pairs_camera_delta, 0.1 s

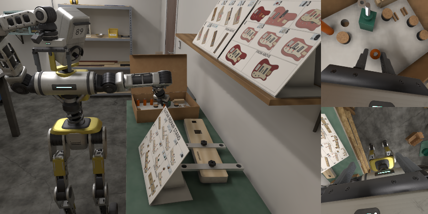R -442 -159 947, -3 91 42, -99 2 -13, 110. L 33 -12 1709, 24 59 77, 85 25 -46, 34. Base. Camera 783, 4 -91 -42

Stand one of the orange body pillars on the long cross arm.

L: grip=-34
